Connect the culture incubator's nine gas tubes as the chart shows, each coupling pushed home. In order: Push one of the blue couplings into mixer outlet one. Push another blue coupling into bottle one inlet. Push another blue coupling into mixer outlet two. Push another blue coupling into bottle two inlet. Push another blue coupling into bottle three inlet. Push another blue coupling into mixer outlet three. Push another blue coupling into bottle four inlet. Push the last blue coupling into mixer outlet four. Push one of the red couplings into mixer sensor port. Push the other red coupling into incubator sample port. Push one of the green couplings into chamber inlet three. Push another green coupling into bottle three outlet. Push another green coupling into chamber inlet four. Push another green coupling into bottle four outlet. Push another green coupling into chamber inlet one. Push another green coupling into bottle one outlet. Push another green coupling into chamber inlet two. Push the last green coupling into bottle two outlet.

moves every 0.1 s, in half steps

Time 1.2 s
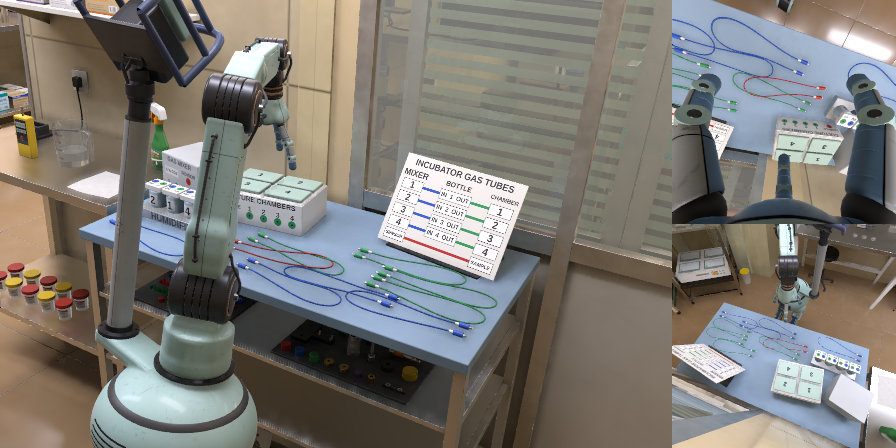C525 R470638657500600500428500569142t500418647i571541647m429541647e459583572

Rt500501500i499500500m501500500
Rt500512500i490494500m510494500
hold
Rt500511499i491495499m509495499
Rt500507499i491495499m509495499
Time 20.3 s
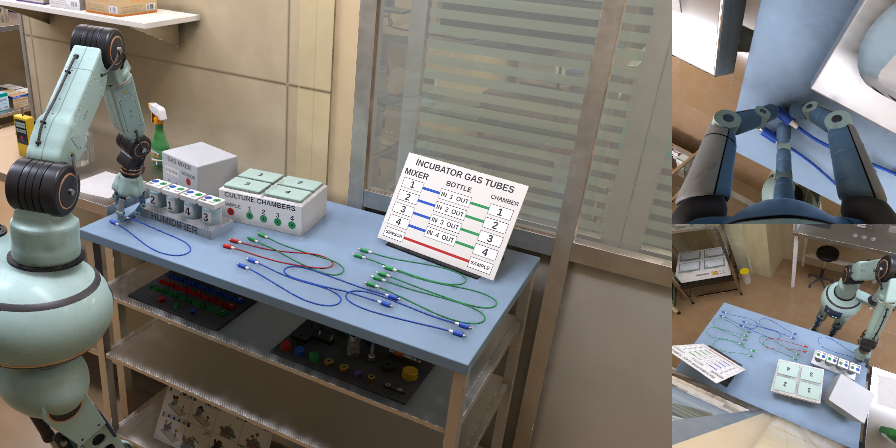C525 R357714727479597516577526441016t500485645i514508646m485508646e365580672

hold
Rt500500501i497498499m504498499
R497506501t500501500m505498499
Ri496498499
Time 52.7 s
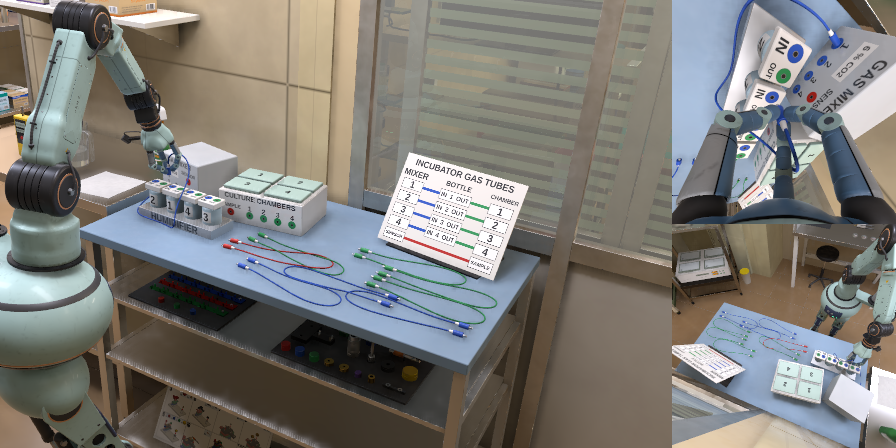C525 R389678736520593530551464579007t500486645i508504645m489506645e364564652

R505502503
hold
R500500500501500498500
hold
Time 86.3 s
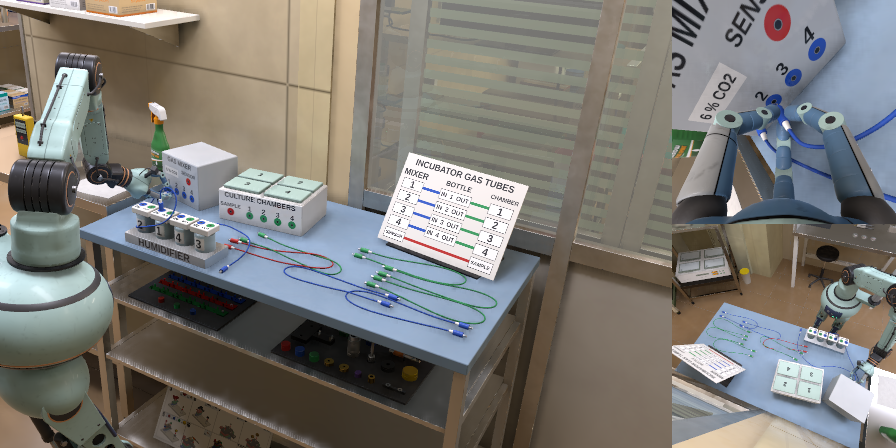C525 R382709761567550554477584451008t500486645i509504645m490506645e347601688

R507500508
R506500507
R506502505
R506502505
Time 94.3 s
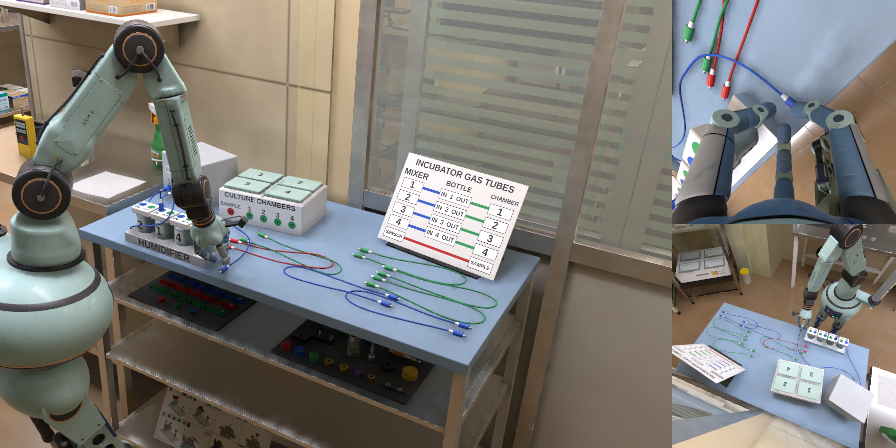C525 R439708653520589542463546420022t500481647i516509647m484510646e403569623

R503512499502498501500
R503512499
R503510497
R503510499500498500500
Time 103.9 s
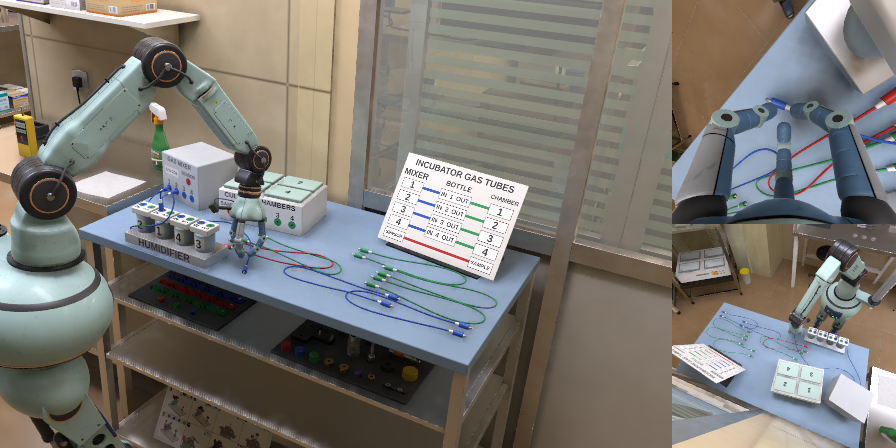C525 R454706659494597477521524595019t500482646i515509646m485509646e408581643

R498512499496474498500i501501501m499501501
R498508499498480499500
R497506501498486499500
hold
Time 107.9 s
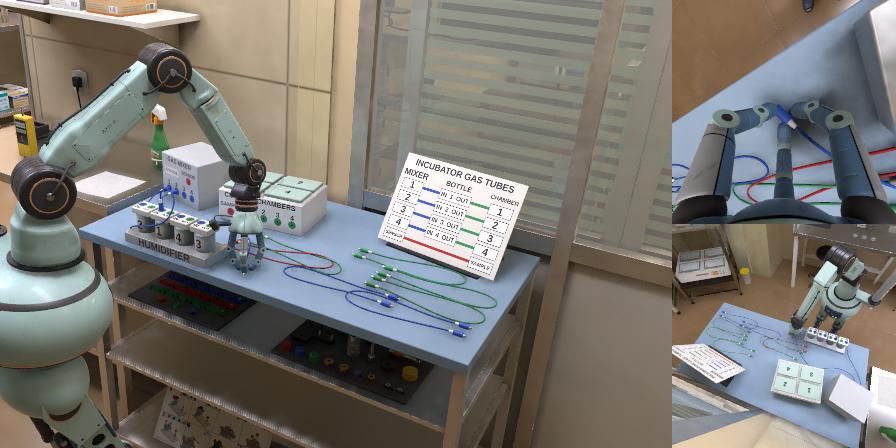C525 R455715655500597474499526597020t500482646i516509647m485509647e411584645

hold
hold
hold
Rt500501500
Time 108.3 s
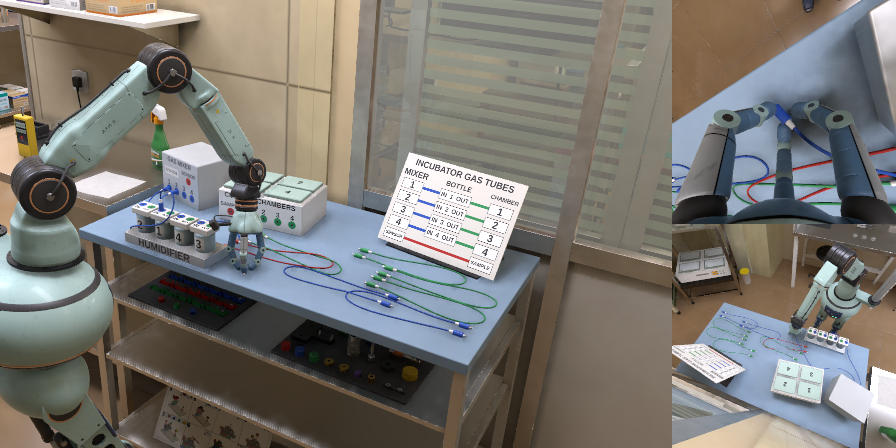C525 R455714655500597474499526597021t500481647i516509647m485509647e411584645

Rt500502500i499499500m501499500
Rt500502499i496497500m504497500
hold
Ri495497500m505497500
Rt500501500i495497500m503499500
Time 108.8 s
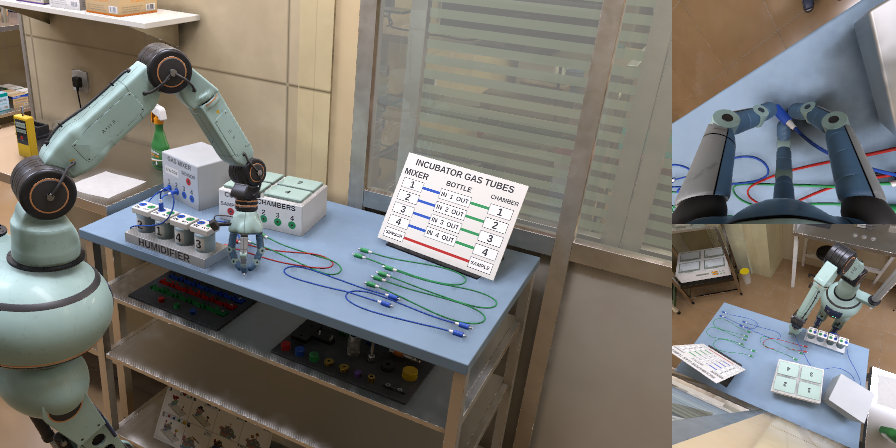C525 R455715655500597474499526597016t500481647i512507647m487507647e411584645

Ri498499499m502499499
Rt500507497i493496495m508496495
R500500500
R500490500
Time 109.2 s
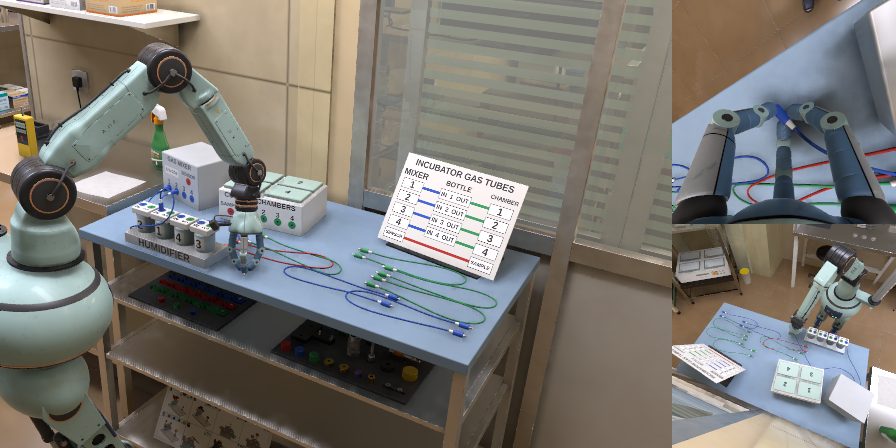C525 R455714655500597474499526597013t500482646i512506646m489506646e411584645

R500476500i492496496m508495496
R500464500t500505498i490496495m509495495
R500470500t500504498i489496495m510495495
Rt500505498i488496494m511495494
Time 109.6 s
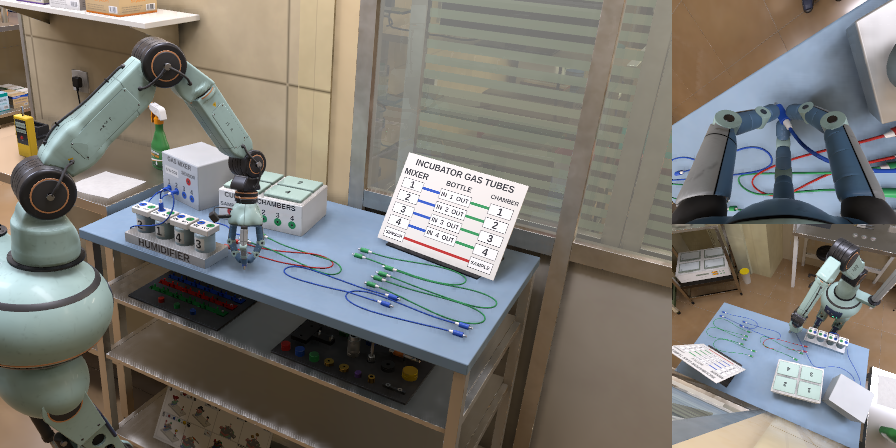C525 R455708655500597475499525597010t500485645i511505646m489505646e408581643

R500498500t500506498i488495494m512495494
Rt500507497i487495493m513494493
Rt500507497i485495492m515494492
Rt500508496i484494491m516493491
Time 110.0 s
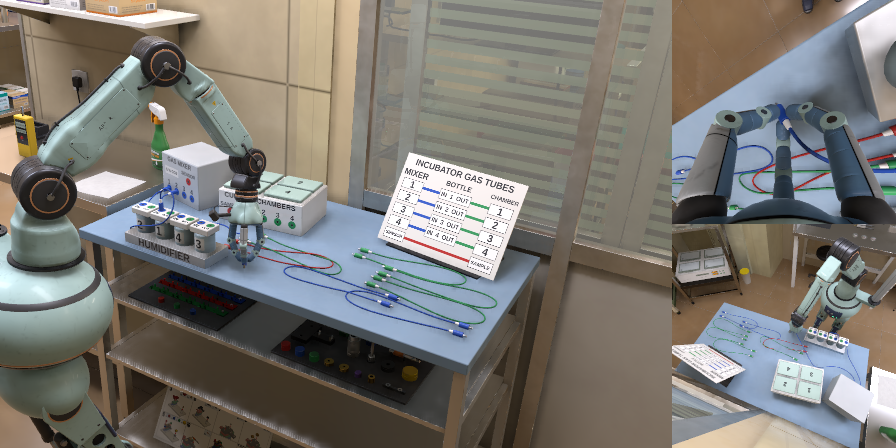C525 R455708655500597474499526597009t500486645i511505646m489505646e408580643

Rt500509495i483494490m517493490
R504488506501504498500t500510495i482493489
R509474515504508495500i481493489m518492489
R508458526507514490500t500510495i480492488m520491488
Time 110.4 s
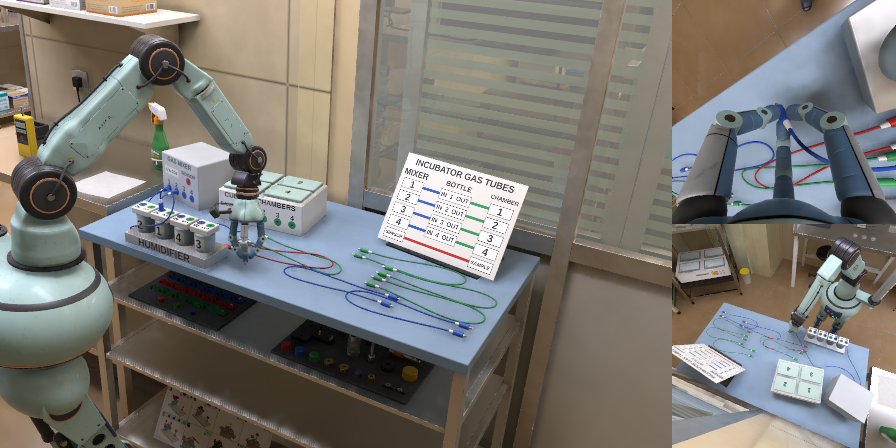C525 R456705656501597476502524597008t500487645i510505645m489505646e407579642

R504448535509518489500t500511494i479492487m521491487
R489440548512522488500t500512494i478491486m522490486
R472434560513524486500
R456436568514526484500t500513493i476490484m523489484
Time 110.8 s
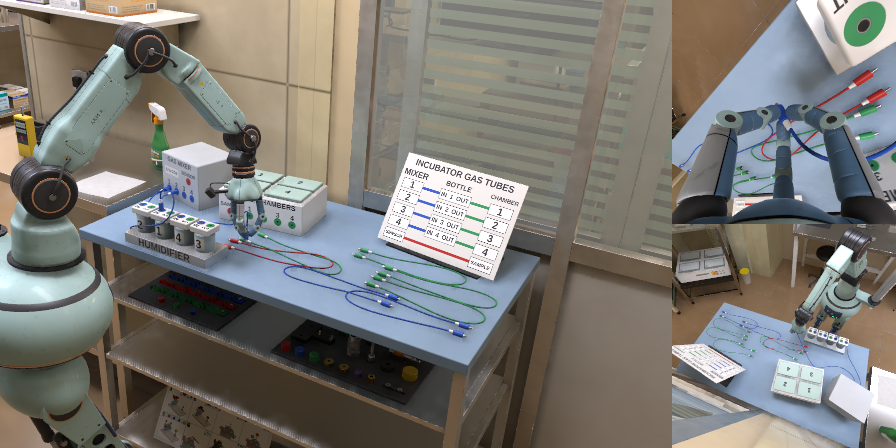C525 R454693667507598483520515597008t500487645i510505645m490505646e398571641

R445444567515524487500t500514492i475490483m524489483
R437450566515522487500m525489482
R429452564515522487500t500515492i474489482m526488482
R422456563516522490500
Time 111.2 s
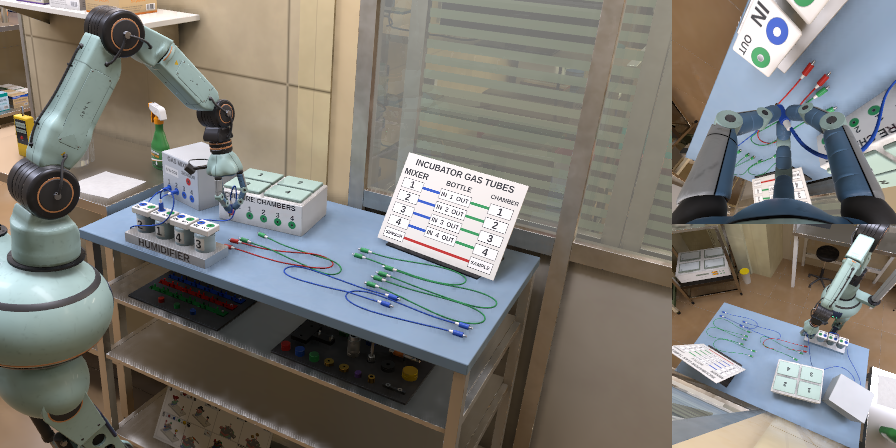C525 R440681681516598492537501593008t500487644i510505645m490505645e384563639

R420460558515522491500
R417462556515522491500
R416466554517520492500
R415470551517520492500t500514492i474490481m526489481
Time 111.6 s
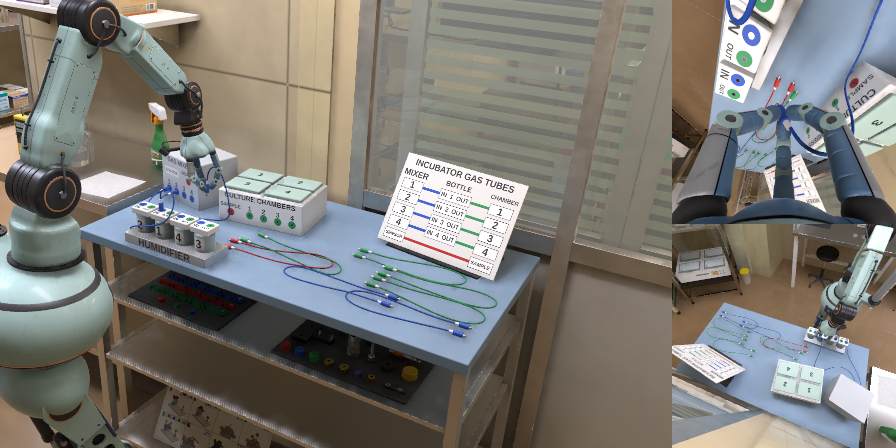C525 R423673694523597500551488585007t500487644i510505645m490505645e372558636

R411474549519520493500
R410480542519520493500
R413488535519520493500
R418498526518518495500
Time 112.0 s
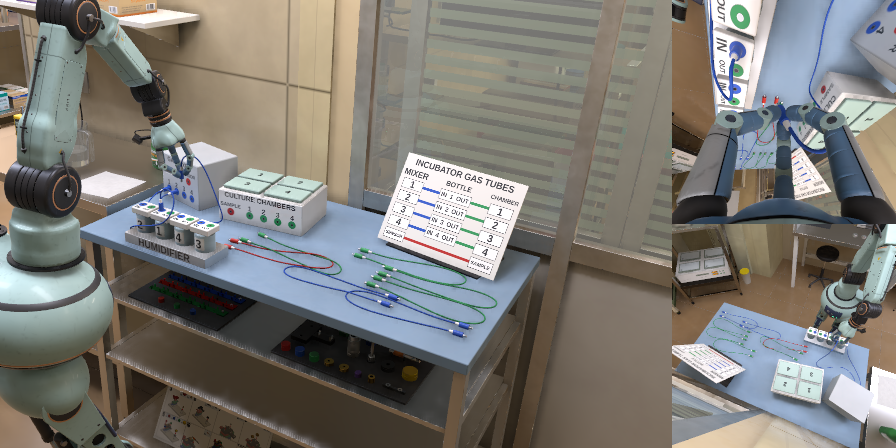C525 R403668704530595509562473573007t500487644i510506645m490506645e363555633

R424506516515518496500
R429514507514518498500
R435518499516516499500
R444522492516516499500
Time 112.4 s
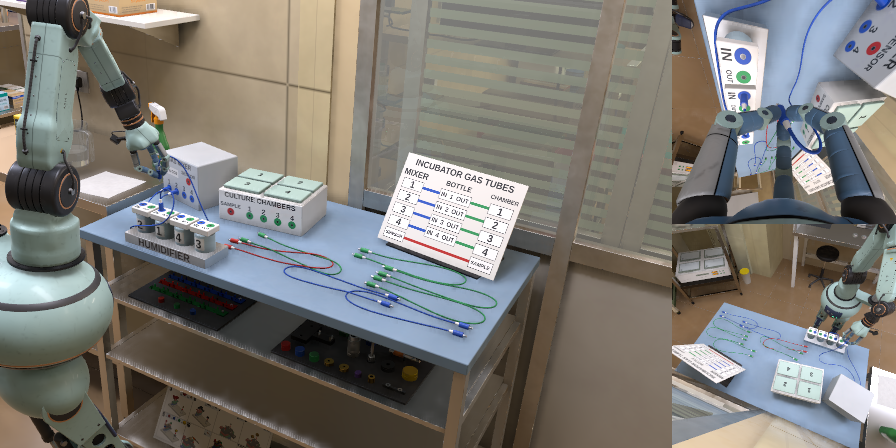C525 R388671706534593516570463561007t500487644i510506645m490506645e359554632

R451524486513516500500i473490482m527489481
R464524483512514499500
R474522484511512501500
R484520482508510502500
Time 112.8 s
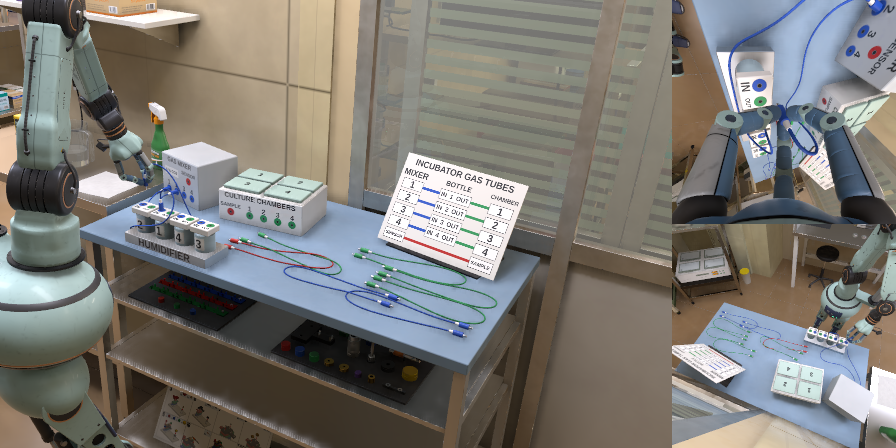C525 R379676703537590521576457550007t500488644i510506645m490506645e356554632

R490516482506506501500
R494512489504504500500
R497508492502504501500t500513493i473490481m528489480
R498504495
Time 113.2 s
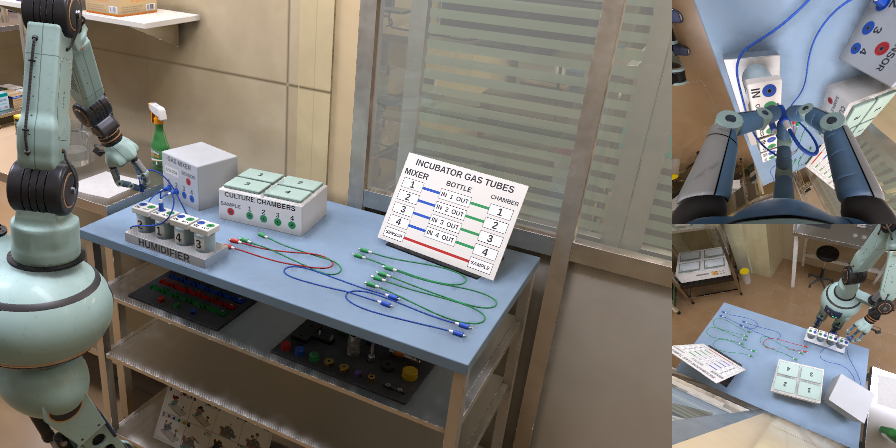C525 R378678700538590522578456545007t500488644i509506645m490506645e356554632

R499502497500502500500
hold
hold
hold
R500504500
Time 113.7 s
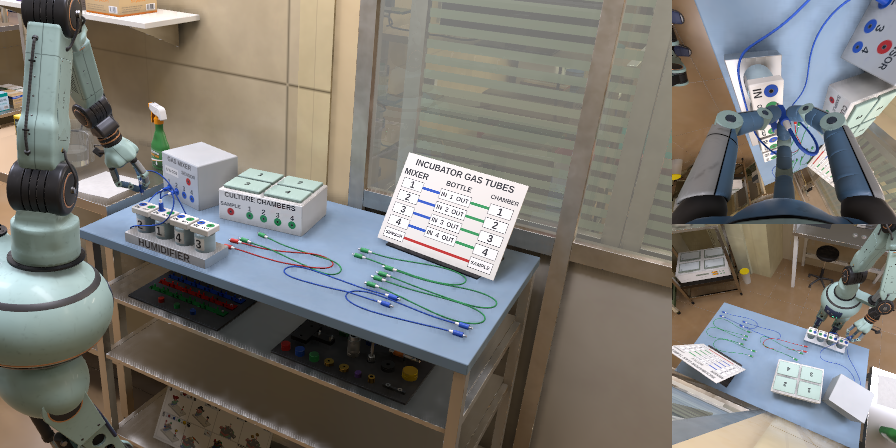C525 R378679700538590522578456544007t500487644i509506645m490506645e356554632

R499508502499500502500
R501512503
R501512503498500504500
R500512500
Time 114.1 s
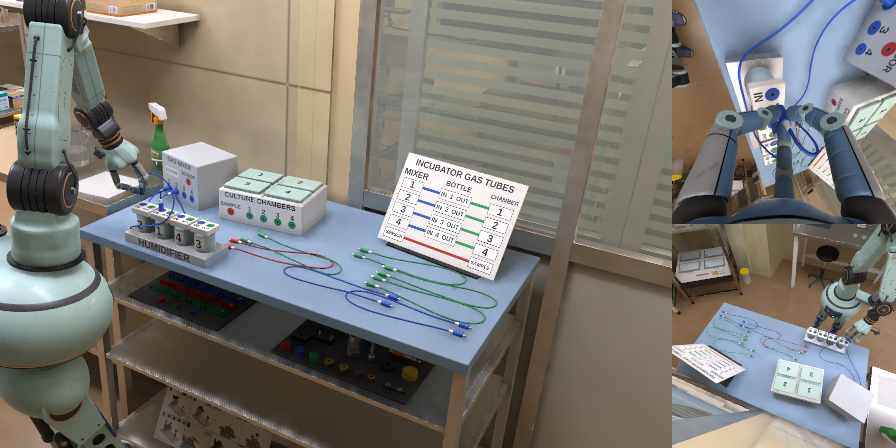C525 R378681700537591521579458545007t500487644i509506645m490506645e356555634

R500510500497500503500
R499510502
R501510503499500502500
R499512502499500502500t500512494i472490480m528489479
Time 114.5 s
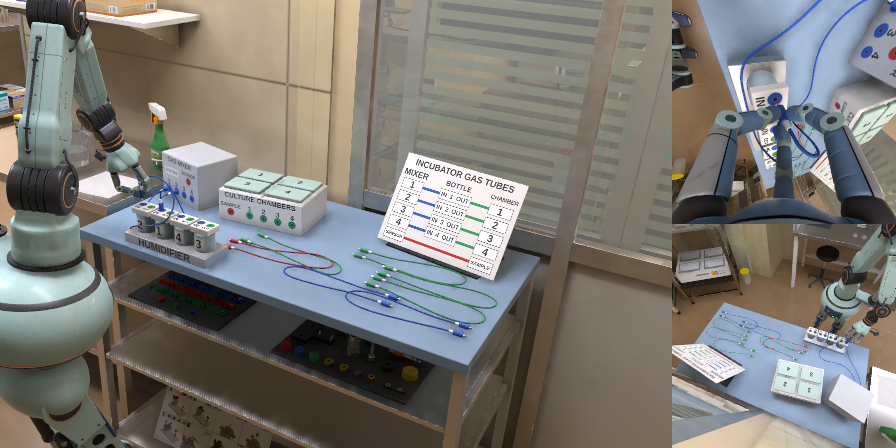C525 R378683700535591520579460545007t500487644i509506645m490506645e357556637

R500510500
R500510500
R500510500
R500508500
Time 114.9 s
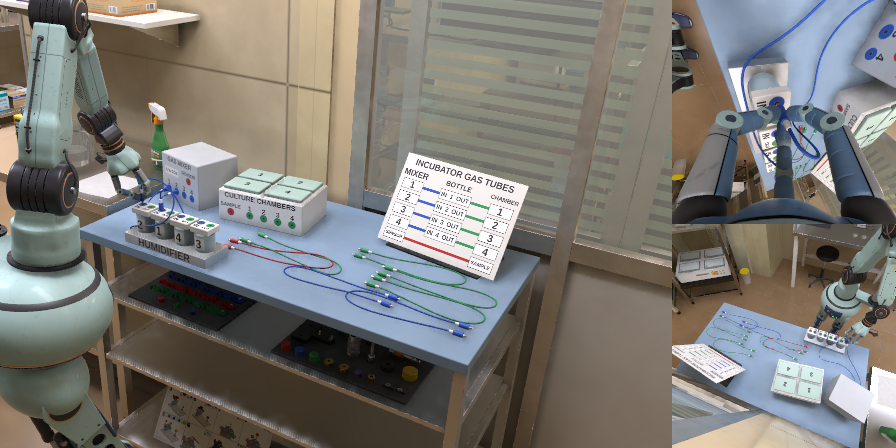C525 R378685700535592520580460545007t500487645i509506645m490506645e357557639

R500506500
R500508500
R502510501i474489481m526490482
R504510502
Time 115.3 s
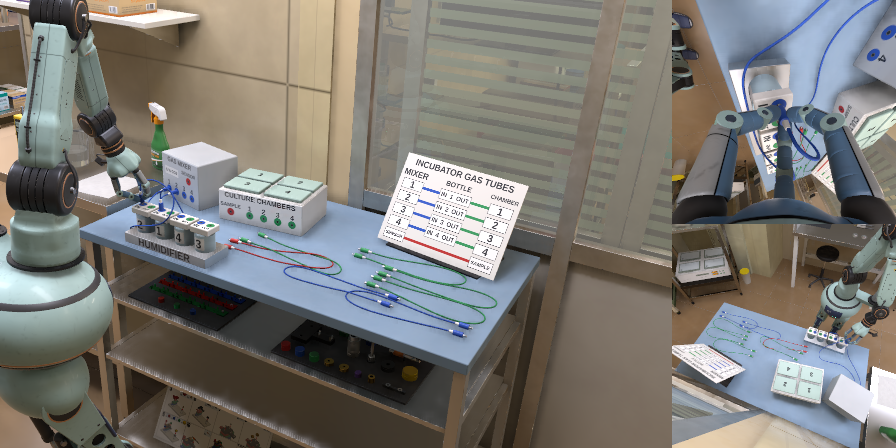C525 R377687700535592520580460545007t500487645i508507645m491506645e357557640

R504510502
R504512502
R505514504
R505514504
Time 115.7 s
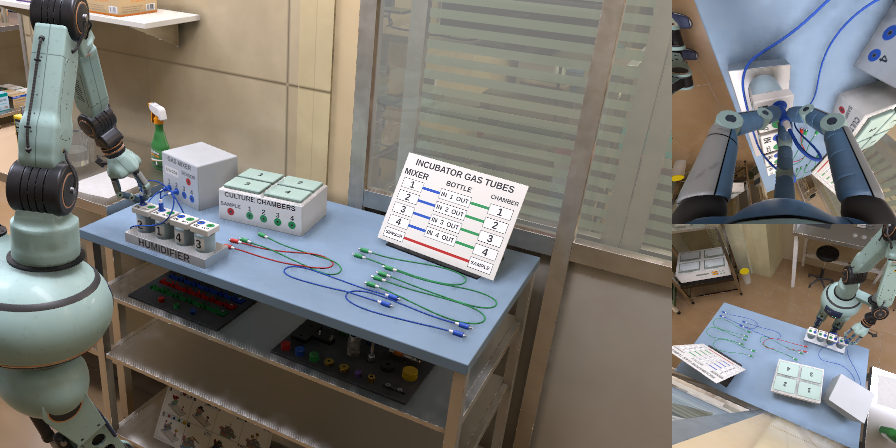C525 R378688700535592520580460545007t500488644i509507645m491507645e357558641

R504516502
R504518502
R504518502t500515492i478484483m522484483
R504516502
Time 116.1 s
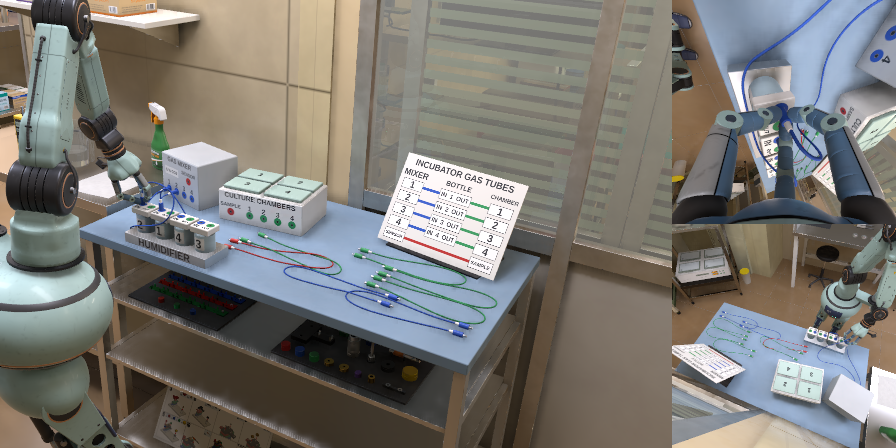C525 R378689700535592520580460545007t500489644i509508645m491508645e357558642

R503520503
hold
R501500503
R503500503
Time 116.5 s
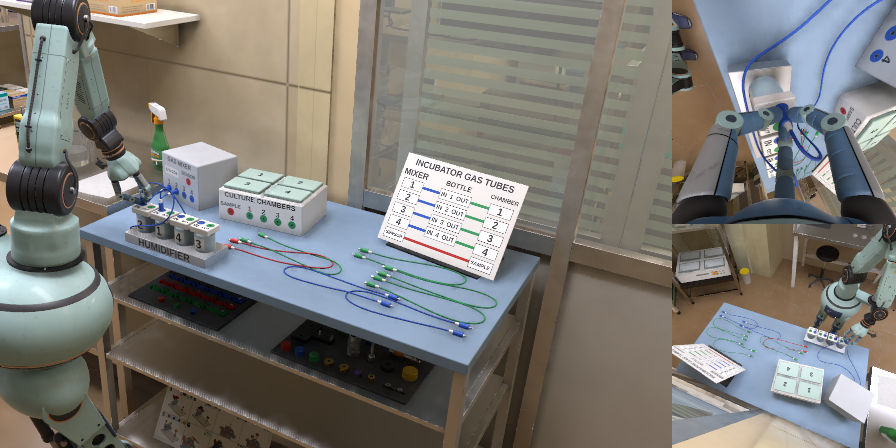C525 R378688700535592520580460545007t500489644i509507645m490507645e357558642

hold
hold
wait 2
R502502501
R502498501t500513493i480488486m521488486
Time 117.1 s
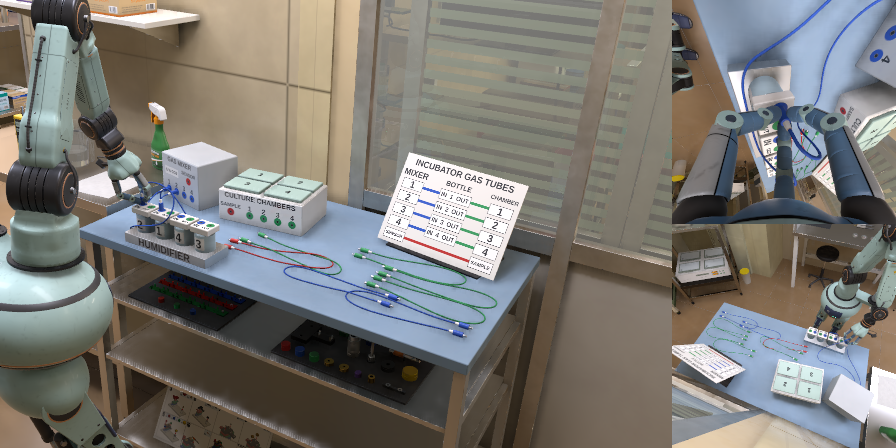C525 R378688700535592520580460545007t500488644i509507645m490506645e357558642

R502496501t500512494i482489488m519489488
R502494501t500511494i483490489m518490489
Rt500511494i484491490m516491490
Rt500511494m516492490
R500496500t500511494i485492491m515493491
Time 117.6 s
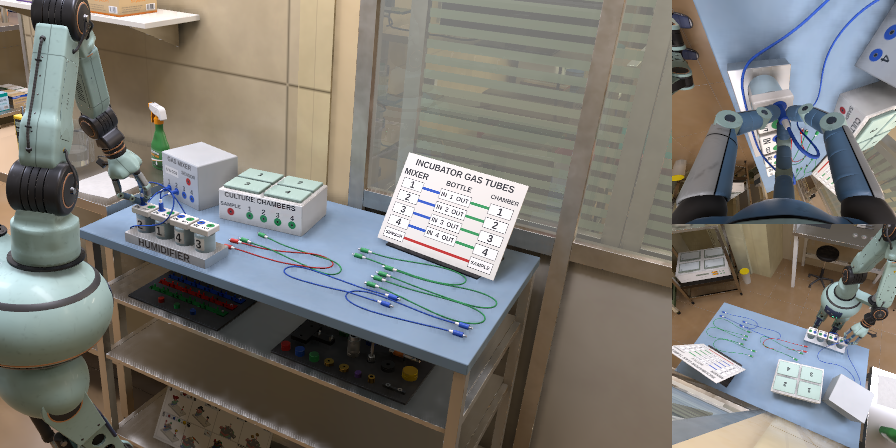C525 R378688700535592520580460545008t500486645i510506646m490506646e357558641

hold
Rt500508496i489494494m511495494
R500498500t500503499i496498498m504498498
R500500500t500499500i501501500m499501500
R500502500t500497500i503502500m497502500
Rt500495500i504503500m496503500
R500500500
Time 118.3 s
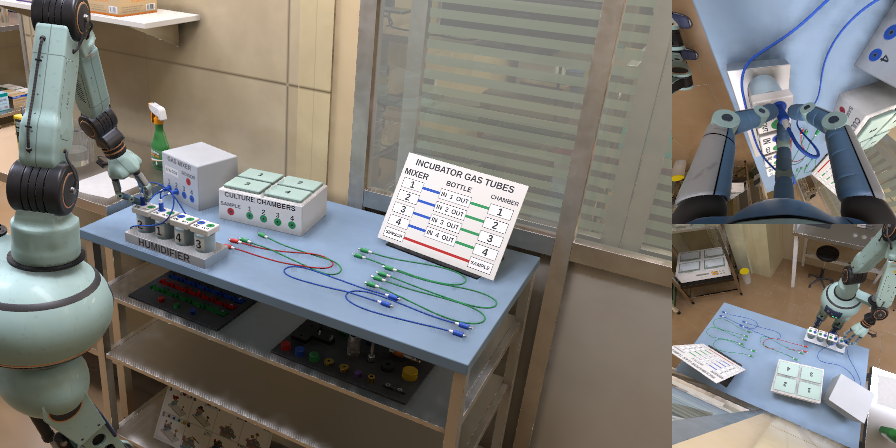C525 R378688700535592520580460545014t500483645i512507646m487507646e357558641

R500496500i504502500m497502500
R498492499i504502500m496502500
R496488498t500499501i504502500
R493486497
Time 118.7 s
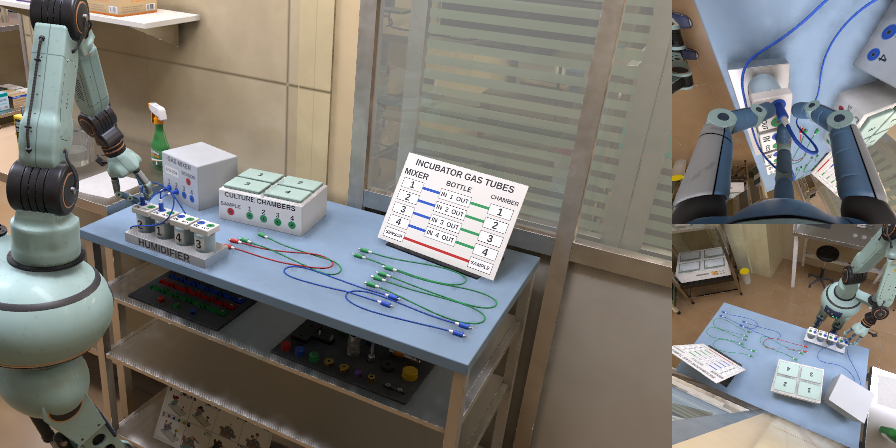C525 R378686700535592520580460545023t500480646i516510646m483510646e357557640

R488484492t500499501
R480482486m499501501
R474484484499498502500
R477488487497494503500
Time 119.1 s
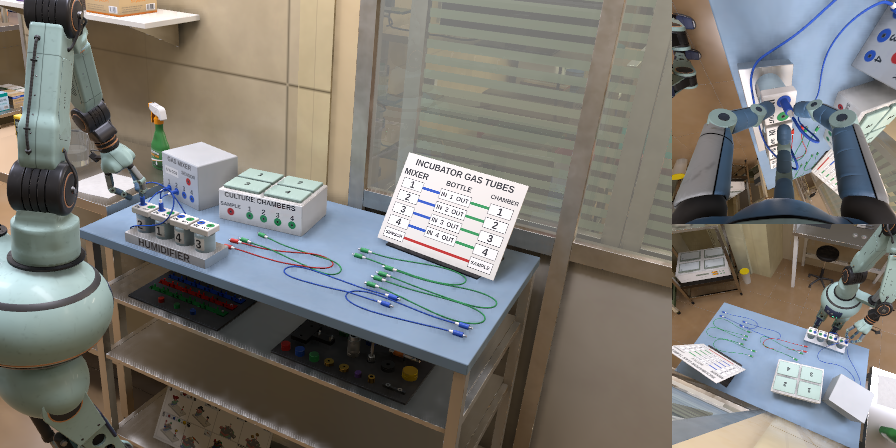C525 R373683698534592520579460546026t500479646i518511646m482511647e356555634

R489494491494488504500
R493496486491482505500
R493494477489478506500
R495494467487474505500
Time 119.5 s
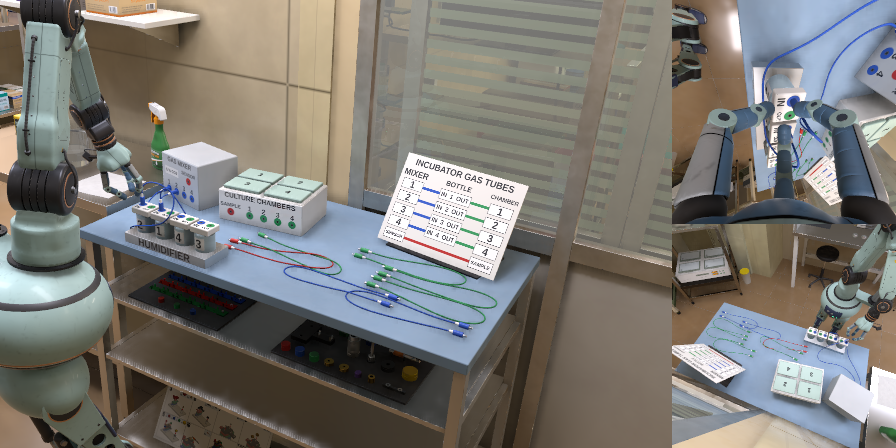C525 R371681694529594518574466558026t500479646i518511646m482511647e356554630

R503496460485470504500
R516494455484470501500
R532494453482474501500
R549494456481476498500
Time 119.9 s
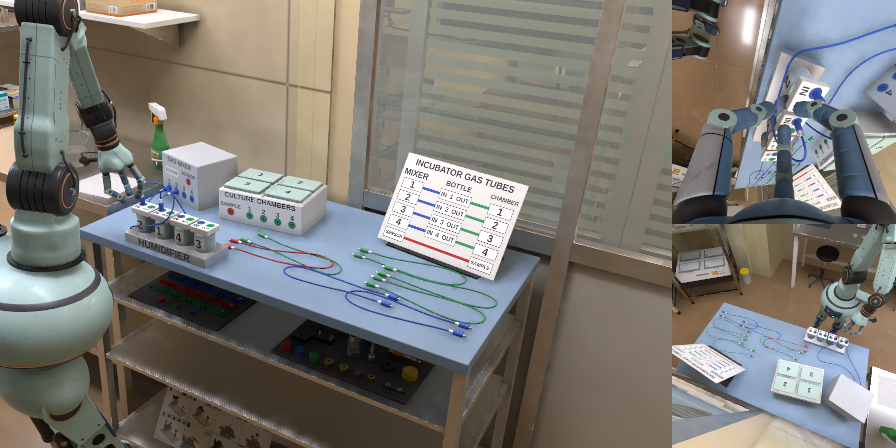C525 R375680684524596513560475576026t500479646i518511646m482511647e357552623

R560494460482476496500
R569492461482476496500
R577490463484478497500
R584490466484478497500
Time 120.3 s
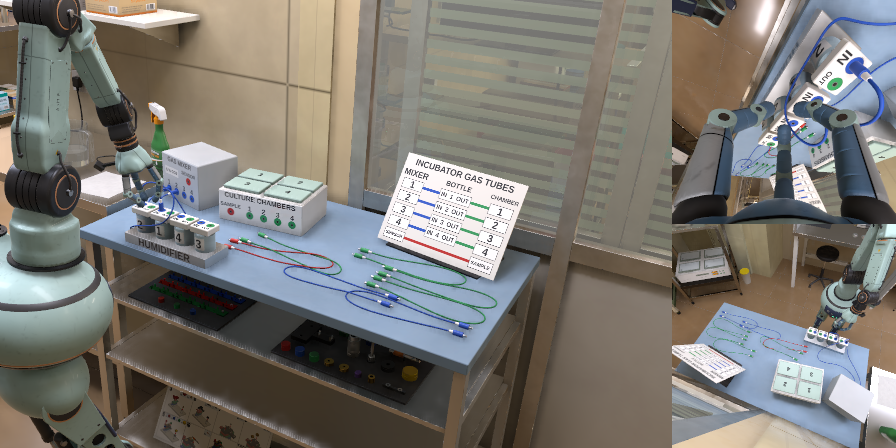C525 R389679676524597505545484588026t500479646i518511646m482511647e358552619

R590492467483478494500
R599492471483476494500
R606494471484474497500
R614498473484474497500
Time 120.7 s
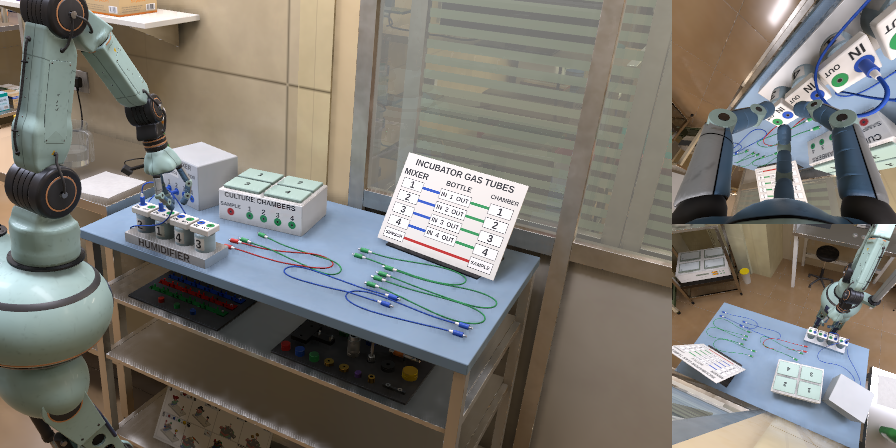C525 R410677669526597498528494596026t500479646i518511646m482511647e362552621

R617502475482474496500
R618510477482472496500
R620520478483472499500t500503500i498498500m503498499
R617538481484472501500t500503499i496498499m505497498
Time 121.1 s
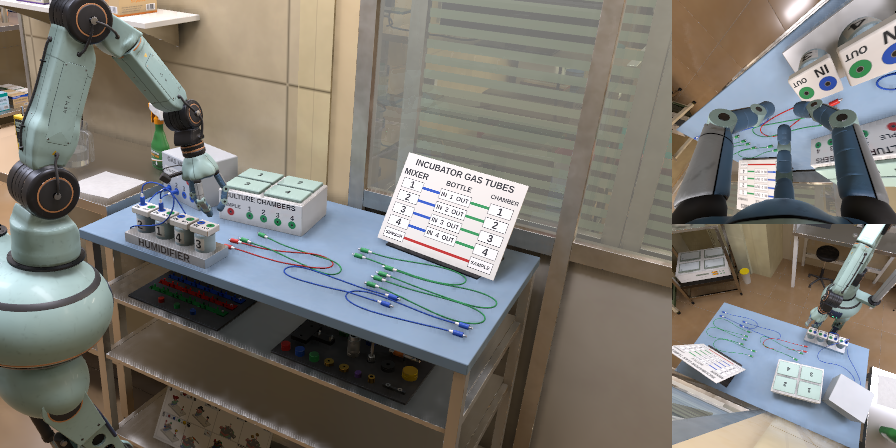C525 R435679663527596492508506599025t500480646i518511646m482511647e375556628

R608552486484470501500t500502500i498498500m502498499
R590560491487472500500t500504499i496497498m505497498
R570560497490478502500t500499501i501500501m499500501
R551556499492482503500t500504498i495497498m505497498
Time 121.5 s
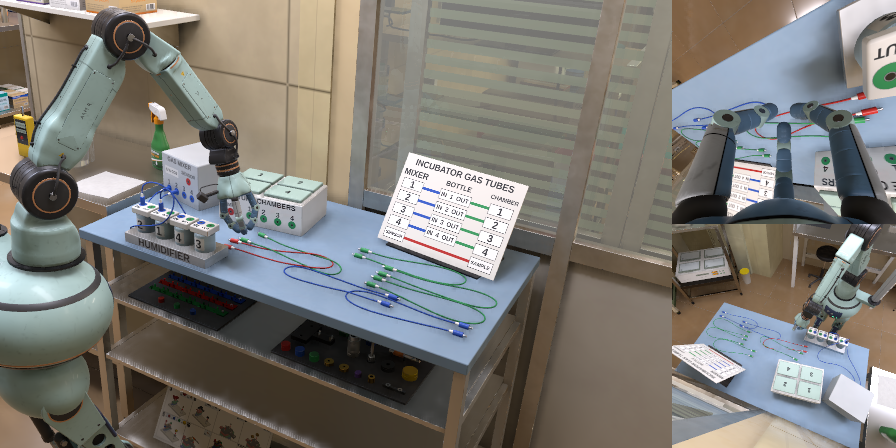C525 R455691661526596488488516598017t500483646i514508645m486508645e392566636

R539550502493484501500t500499500i501501501m498501501
R525538503496488500500t500499501i501501501
R516524503497492501500
R508512502t500499501
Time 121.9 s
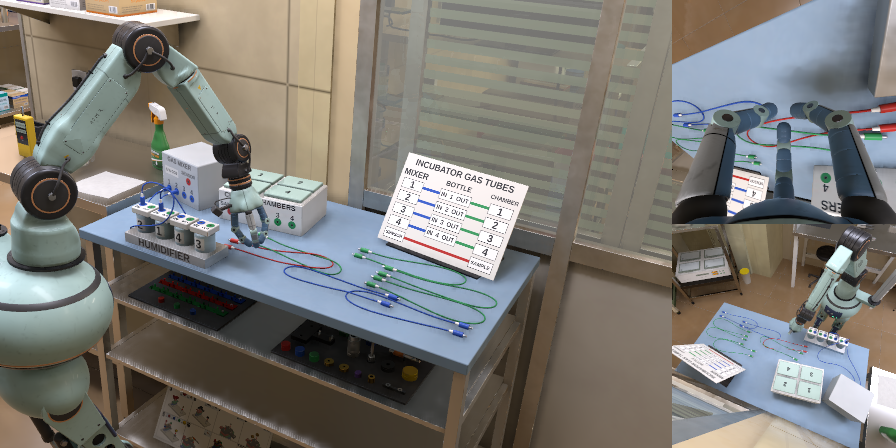C525 R461699661525596486479519596019t500482647i515509646m485508646e400572640

R503504499
hold
hold
hold
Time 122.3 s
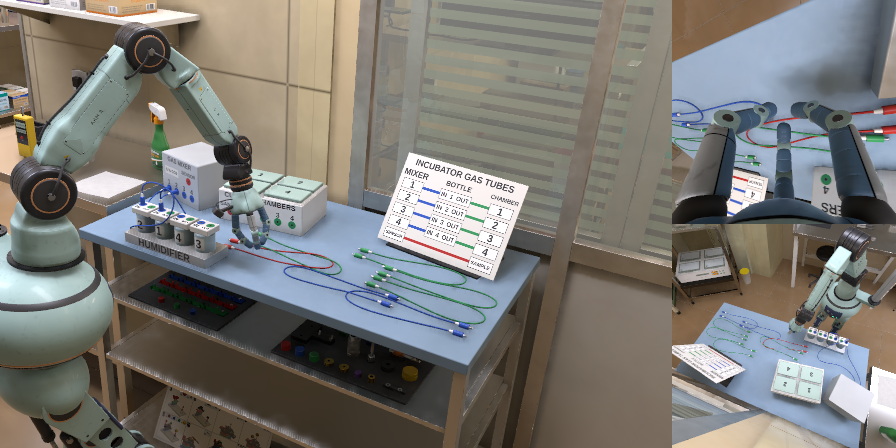C525 R462700661525596486479520596020t500482647i515509647m485509646e400573640

B501498501
B501493504
B502488507
B503484509
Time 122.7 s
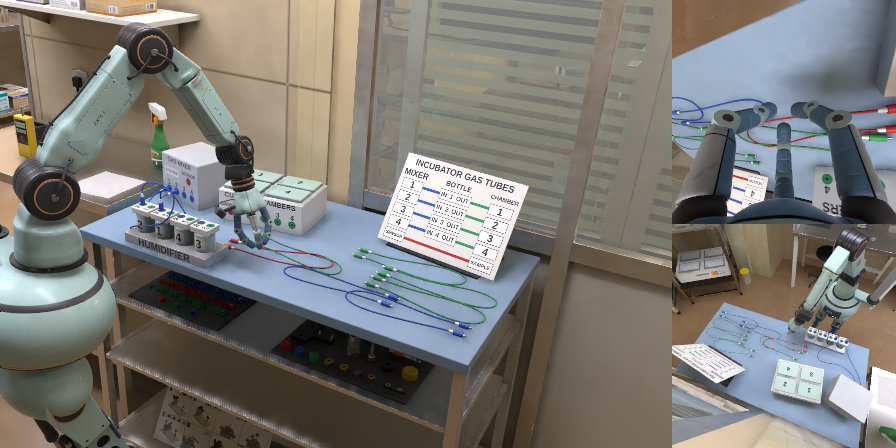C525 R464700660526596486477520595020t500482647i515509647m485509646e402573639

B505480511
B506476514
B506472516
B506469517
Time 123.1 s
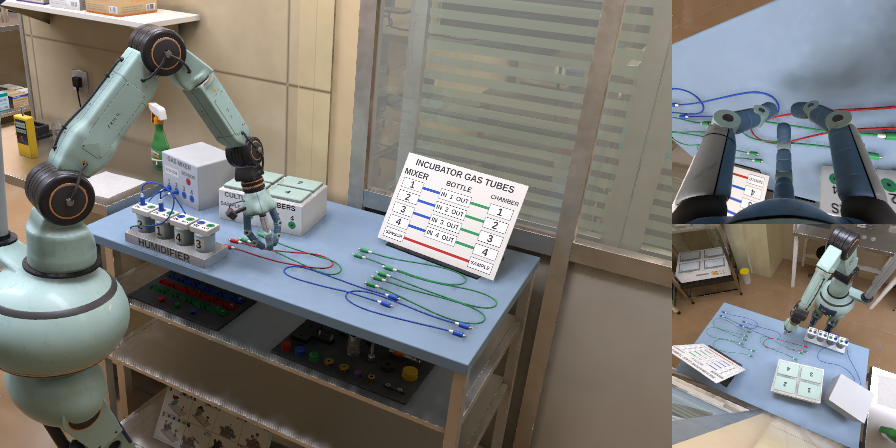C525 R471700660526596487473520594020t500482647i515509647m485509646e409573636

B507467519
B508465520
B509463521
B509462522
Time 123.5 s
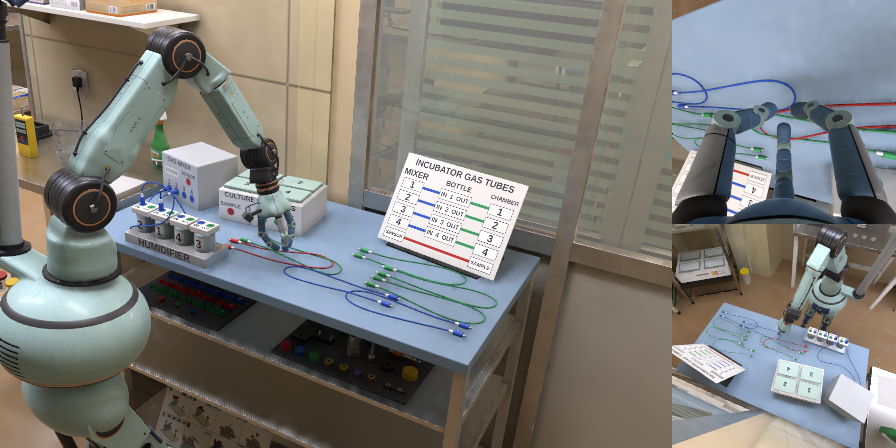C525 R481700658527596489468520593020t500482647i515509647m485509646e421573631

B508463521
B508463521
B508464521
B508466520
